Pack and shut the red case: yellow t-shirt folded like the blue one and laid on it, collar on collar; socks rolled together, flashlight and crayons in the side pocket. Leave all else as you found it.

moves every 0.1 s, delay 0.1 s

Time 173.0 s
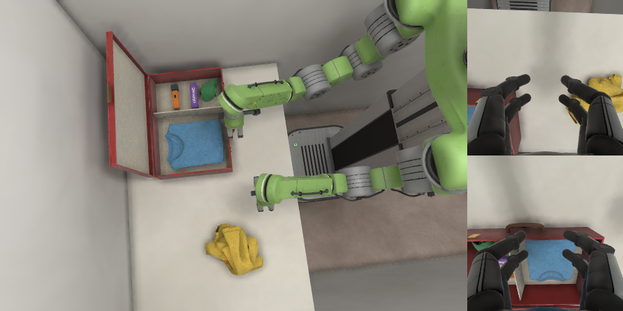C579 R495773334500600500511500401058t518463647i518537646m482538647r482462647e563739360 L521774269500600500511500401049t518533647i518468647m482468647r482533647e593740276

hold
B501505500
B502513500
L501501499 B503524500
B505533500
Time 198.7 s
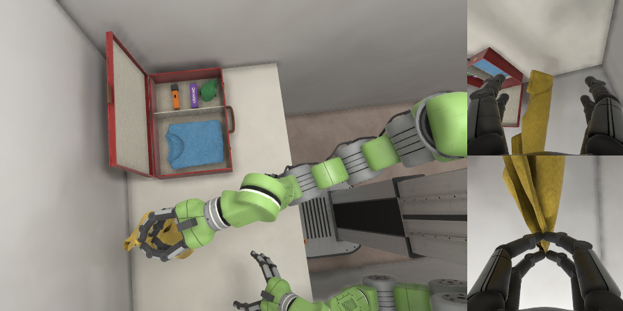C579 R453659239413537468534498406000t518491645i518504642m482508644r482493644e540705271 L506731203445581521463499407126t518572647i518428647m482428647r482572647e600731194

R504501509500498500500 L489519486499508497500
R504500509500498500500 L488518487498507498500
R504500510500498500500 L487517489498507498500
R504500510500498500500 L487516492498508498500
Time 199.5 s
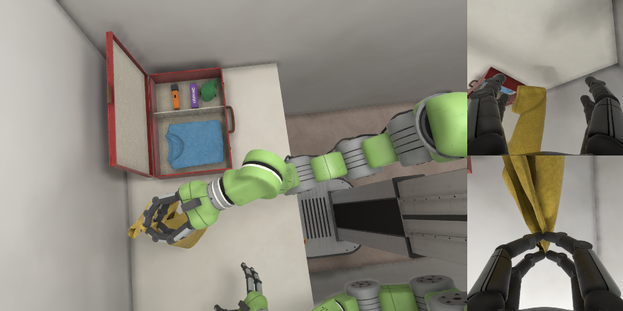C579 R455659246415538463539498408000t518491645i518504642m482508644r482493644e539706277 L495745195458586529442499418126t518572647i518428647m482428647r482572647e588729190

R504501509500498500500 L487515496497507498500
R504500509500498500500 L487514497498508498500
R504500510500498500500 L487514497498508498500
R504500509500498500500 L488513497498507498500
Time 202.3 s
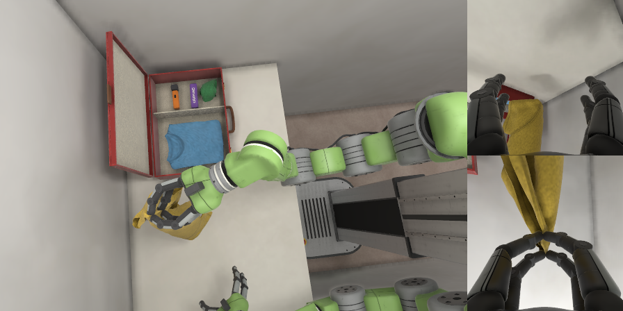C579 R457659252417538459543497410000t518491645i518504642m482508644r482493644e539707283 L486754192468590530429498430126t518572647i518428647m482428647r482572647e577726188

hold
hold
hold
hold
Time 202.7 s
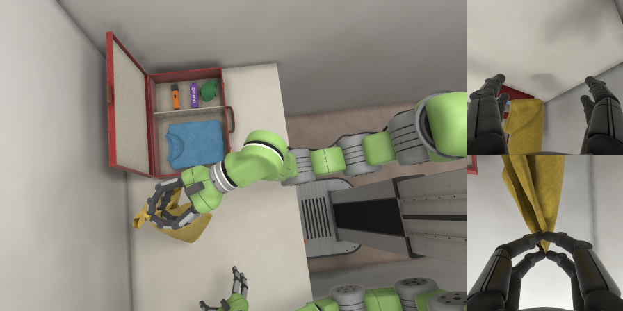C579 R457659252417538459543497410000t518491645i518504642m482508644r482493644e539707283 L486754192468590530429498430126t518572647i518428647m482428647r482572647e577726188

hold
hold
hold
hold
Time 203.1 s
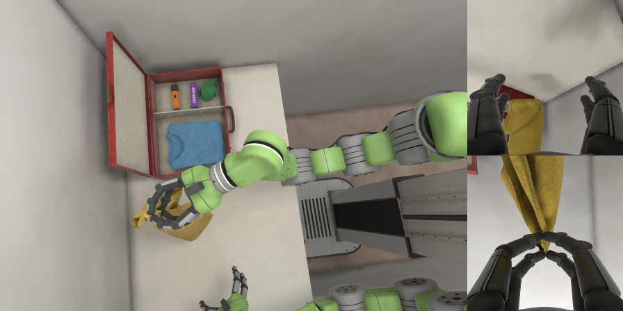C579 R457659252417538459543497410000t518491645i518504642m482508644r482493644e539707283 L486754192468590530429498430126t518572647i518428647m482428647r482572647e577726188

hold
hold
hold
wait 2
R509505497 L513501498499497498500t500497500i500503500m500502500r500498500
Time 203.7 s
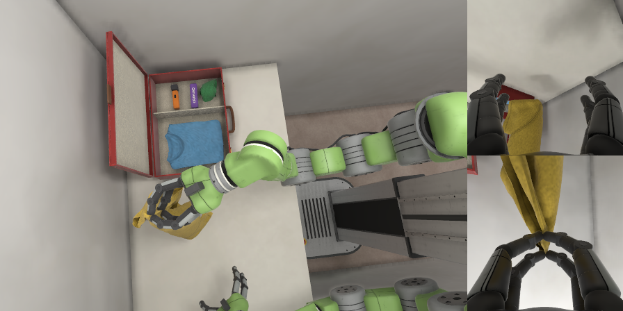C579 R457659252417538459543497410000t518491645i518504642m482508644r482493644e539707283 L486754192468590530429498430126t518572647i518428647m482428647r482572647e577726188

R515510492501500499500 L524502497498493497500t500495501i500506502m500506502r500494502
R518512490501500498500 L530503496498491496500t500498500i500501500m500502500r500498500
R519511490501500497500 L531502496498491496500t500496499i500503499m500504499r500496499
R518512490 L530502496497491495500m500502499r500498499
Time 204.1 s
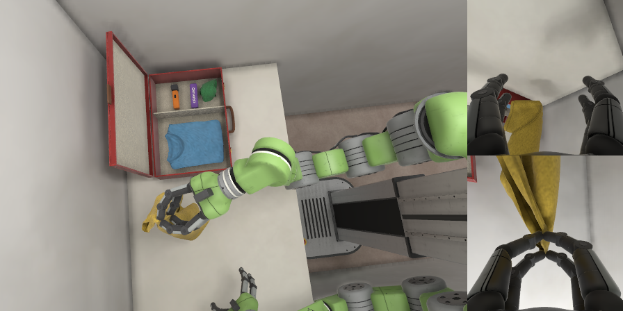C579 R462663249417539460543497410000t518491645i518504642m482508644r482493644e542710281 L495755191469592525436499423122t518569647i518431648m482432648r482568648e583728189

R517513490501500498500 L529503496497492495500t500497500i500503499m500503499r500497499
R516514490501500498500 L528504496497492495500t500497500i500504500m500504500r500496500
R515513490501500497500 L528503496498491495500t500499501i500503501m500503501r500497501
R514513490 L529503496498491495500t500492501i500512502m500512502r500488502
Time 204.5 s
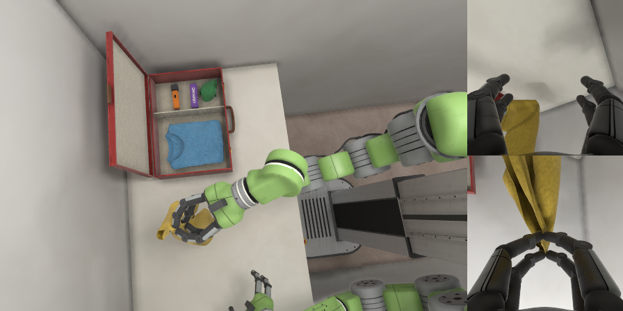C579 R469668244419543460542497410000t518491645i518504642m482508644r482493644e547713278 L507756188472594518446500416113t518564647i518435647m482436647r482564647e592729191

R514514491501499498500 L530503496497491495500t500498500i500504500m500504500r500496500
R513515491502500498500 L527503496497492495500t500497499i500502499
R512515491502500498500 L523503497498492496500t500499500i500500499m500500499r500500499
R511516490501500498500 L516503498499494497500t500497500i500502499
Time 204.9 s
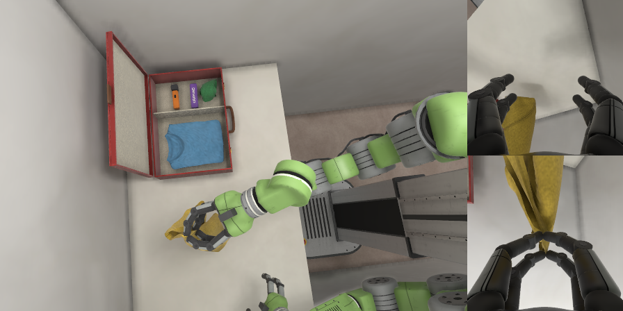C579 R474674240420546461542498409000t518491645i518504642m482508644r482493644e551717275 L518757186476596511457500410104t518560647i518441647m482442647r482558647e601730193

R511516490501500498500 L510503499t500496500m500502500r500498500
R511517491501500498500 L505503500i500505500m500505500r500495500
R511516491501500498500 L502503500499500499500t500492501i500512501m500513501r500487501
R511516491501500498500 L501503501t500499500i500501500m500499500r500501500
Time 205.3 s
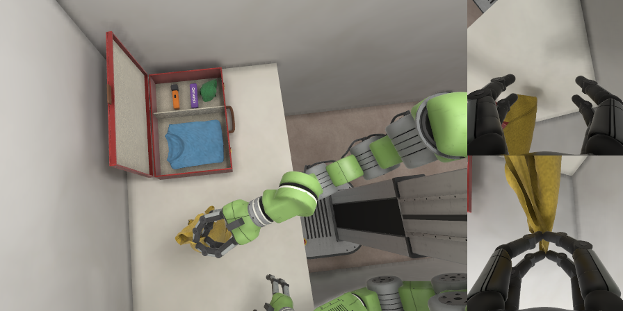C579 R478681236421549462542498409000t518491645i518504642m482508644r482493644e556720273 L522758186478597510460500408095t518556647i518445647m482445647r482555647e604730193

R512515490501499498500 L501502501t500495500i500508500m500506500r500494500
R512515491500499498500 L501503501500499500500t500501499i500496499m500496499r500504499
R512515491500500498500 Li500498499m500499499r500501499
R510516492501500498500 L501503501500499499500t500501500i500496500
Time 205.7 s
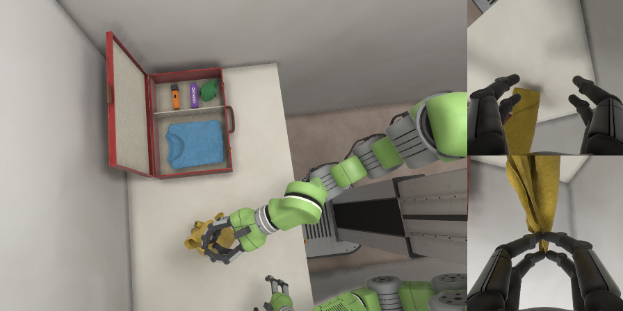C579 R482687232423551462543497410000t518491645i518504642m482508644r482493644e561724272 L522758186478597509461500408087t518552647i518450647m482449647r482551647e604730193

R509516494501500498500 Lt500499500i500499500m500499500r500500499
R507517498501500498500 L501503500r500499500
R506516502501500498500 Lt500498500
R504516505501500498500 L501502501499499500500t500495500i500506500m500507500r500494500
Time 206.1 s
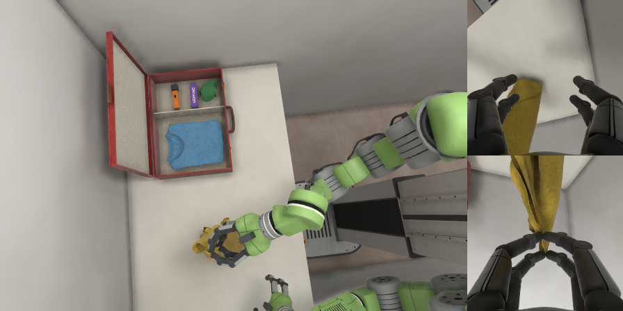C579 R485694230424554463542497409000t518491645i518504642m482508644r482493644e565727272 L522759186479597509462500408089t518552647i518447647m482447647r482552646e604730193

R503516506501500498500 L501502501t500498500i500502500m500502500r500498500
R502516508501500498500 L501503501t500497500i500505500m500504500r500495500
R502516509501500498500 L501503501500500499500t500492500i500513500m500512500r500487500
R501515512501500498500 Lt500501500i500503500m500502500r500498500
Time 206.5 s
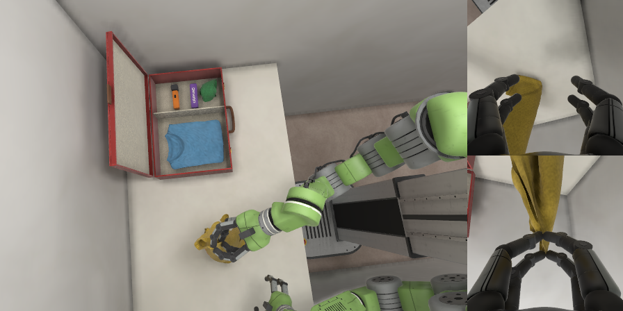C579 R486700232426557464542497409000t518491645i518504642m482508644r482493644e568730275 L522760186479598508463500407081t518549647i518452647m482451647r482548646e604730193

R501515514502500497500 L501502500500499500500t500496500i500508500m500509500r500492500
R501515516502500497500 L501502500500499500500t500503500i500494500m500495500r500506500
R500514517501500497500 L501503501t500501500i500496500m500496500r500504500
R500515517501500497500 L501503501t500501500m500495500
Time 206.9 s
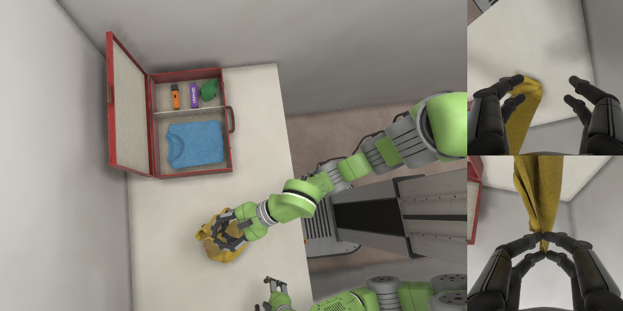C579 R486706238428560465542498409000t518491645i518504642m482508644r482493644e570732278 L522761186480598508463500407074t518546647i518456647m482456647r482543647e604730193

R500515517502500497500 L501503501499499500500t500499500i500499500m500499500r500501500
R500514517502500497500
R500514517502500497500 L501502500500499499500t500498500i500501500m500502500r500499500
R501515517502500497500 L501503500t500495500i500507500m500506500r500493500
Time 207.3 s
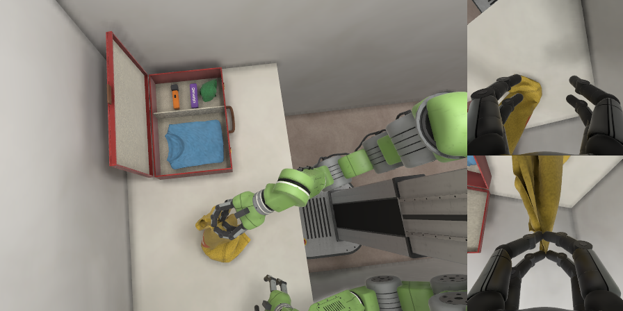C579 R486712245431564466542498409000t518491645i518504642m482508644r482493644e572734282 L522761186480598507464500407076t518546647i518454647m482454647r482546647e604731193

R501515516501500497500 Lt500498500i500502500m500501500r500498500
R500515515501500497500 L501503501t500497500i500505500m500505500r500495500
R500515515502501497500 L501502501499499500500t500500499i500499500m500500499r500501500
R500516515 L501502500t500500499
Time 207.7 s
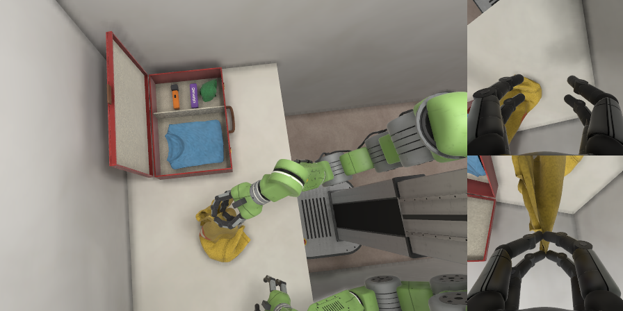C579 R486718252434568467542497409000t518491645i518504642m482508644r482493644e574736285 L522762186481598507465500406069t518543647i518458647m482458647r482542647e604731193

R500516514501500498500 L501502500500499499500t500499500i500499500m500500499r500501500
R500516514501500498500 L501503500t500499501m500500501
R501516514501500497500 Lm500501501r500499500
R501516514502500497500 L501503500t500496500i500507500m500507500r500493500
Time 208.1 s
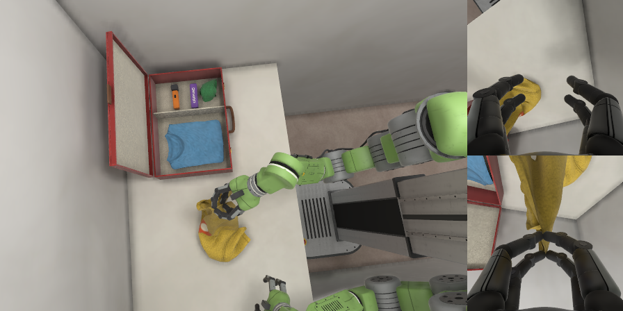C579 R485725258436570469542498409000t518491645i518504642m482508644r482493644e576738288 L522763186482598507466500406069t518542647i518457647m482458647r482542647e603731193

R500515513502500498500 L501503501t500498500i500502500m500502500r500498500
R500515514501500498500 L501503501500499500500t500496499i500506499m500505499r500494499
R500516514501500498500 Lt500499500i500501500m500501500r500499500
R500516514501500497500 L501503500499499499500i500499500m500499500r500501500
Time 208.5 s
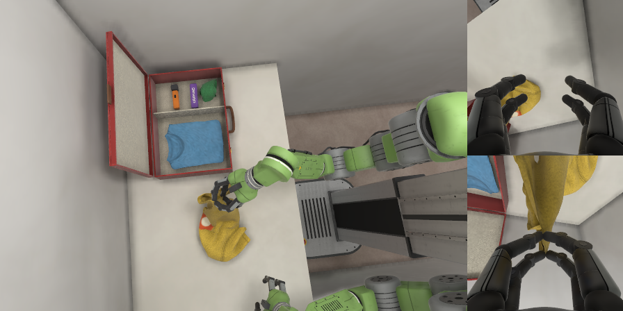C579 R485731263439573470542498409000t518491645i518504642m482508644r482493644e579739290 L522764186482598507467500406061t518538646i518462646m482462646r482538646e603731193

R500516514502500497500 Li500499500m500499500r500501500
R500515514 L501503500
R501515512501500498500 Li500501500
R501510508 L501502500
